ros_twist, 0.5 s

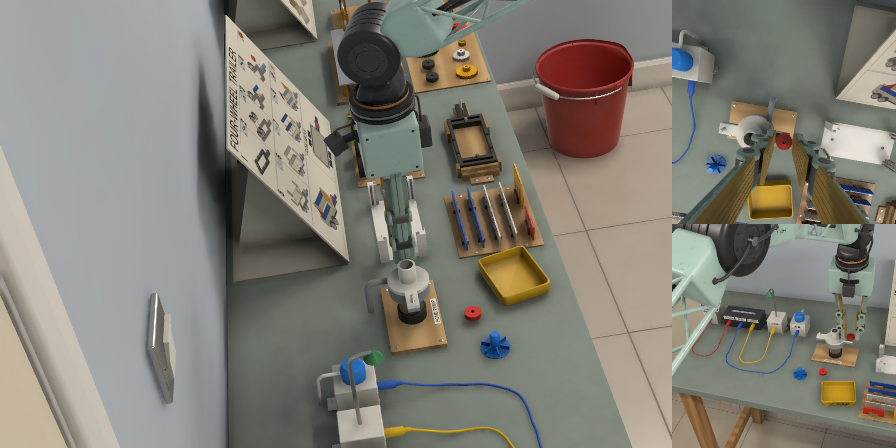R 1005 -308 117, -1 0 -100, 3 -100 0, 29. Camera 1065 984 1196, 2 -78 -62, -99 8 -14

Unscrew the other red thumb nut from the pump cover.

twist: {linear: {x: 0.000, y: 0.000, z: 0.000}, angular: {x: -0.01, y: -0.01, z: -0.13}}
gripper: {position: 0.000}
